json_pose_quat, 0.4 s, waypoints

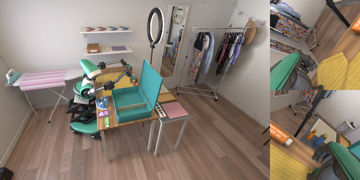R 742 -41 914, -1 1 -100, 100 2 -1, 38, tips 15 20 125, 21 73 125, 4 74 126, -12 74 122, -28 76 109. L 771 385 893, 8 25 -97, -98 18 -4, 46, tips 15 -16 124, 21 -77 125, 4 -77 125, -12 -78 122, -28 -80 109. Base. Camera 344 -1570 1895, 22 79 -58, 97 -25 2
{"right": {"position": [0.742, -0.041, 0.914], "rotation": [0.005, -0.698, -0.716, 0.001], "gripper": 0.038, "thumb": [0.015, 0.020, 0.125], "index": [0.021, 0.073, 0.125], "middle": [0.004, 0.074, 0.126], "ring": [-0.012, 0.074, 0.122], "little": [-0.028, 0.076, 0.109]}, "left": {"position": [0.771, 0.385, 0.893], "rotation": [0.113, -0.637, 0.759, 0.069], "gripper": 0.046, "thumb": [0.015, -0.016, 0.124], "index": [0.021, -0.077, 0.125], "middle": [0.004, -0.077, 0.125], "ring": [-0.012, -0.078, 0.122], "little": [-0.028, -0.080, 0.109]}, "base": [0.000, 0.000, 0.000]}

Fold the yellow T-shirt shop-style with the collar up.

{"right": {"position": [0.759, -0.039, 0.826], "rotation": [0.003, -0.698, -0.716, -0.002], "thumb": [0.015, 0.020, 0.124], "ring": [-0.012, 0.075, 0.122]}, "left": {"position": [0.810, 0.421, 0.823], "rotation": [0.144, -0.613, 0.772, 0.089], "middle": [0.004, -0.078, 0.125], "little": [-0.028, -0.079, 0.109]}}
